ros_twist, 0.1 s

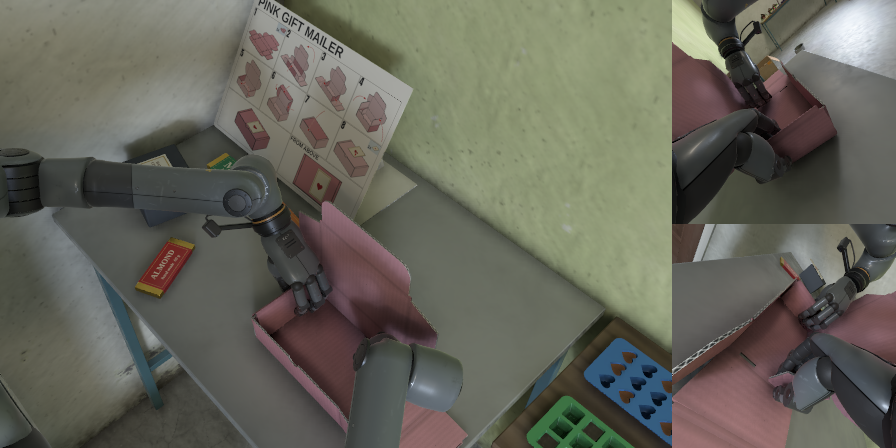R 558 -155 20, 23 -2 -97, 5 100 0, 5, tips 16 34 123, 24 54 123, 6 58 124, -14 58 121. L 554 59 30, 0 0 -100, -1 100 0, 11, tips 17 -44 121, 26 -71 123, 6 -72 123, -15 -72 120. Base. Camera 137 -507 1024, 44 49 -75, 74 -68 0

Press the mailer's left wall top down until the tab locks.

right_twist: {linear: {x: -0.002, y: 0.004, z: 0.004}, angular: {x: 0.00, y: 0.00, z: 0.00}}
right_gripper: {position: 0.032}
right_thumb: {thumb_x: 0.000, thumb_y: 0.000, thumb_z: 0.000}
right_index: {index_x: 0.001, index_y: 0.019, index_z: -0.007}
right_middle: {middle_x: 0.000, middle_y: 0.000, middle_z: 0.000}
right_ring: {ring_x: 0.000, ring_y: 0.000, ring_z: 0.000}
left_twist: {linear: {x: 0.000, y: 0.000, z: 0.000}, angular: {x: 0.00, y: 0.00, z: 0.00}}
left_gripper: {position: 0.000}
left_thumb: {thumb_x: 0.000, thumb_y: 0.000, thumb_z: 0.000}
left_index: {index_x: 0.000, index_y: 0.000, index_z: 0.000}
left_middle: {middle_x: 0.000, middle_y: 0.000, middle_z: 0.000}
left_ring: {ring_x: 0.000, ring_y: 0.000, ring_z: 0.000}
cmd_vel: {linear: {x: 0.000, y: 0.000}, angular: {z: 0.00}}
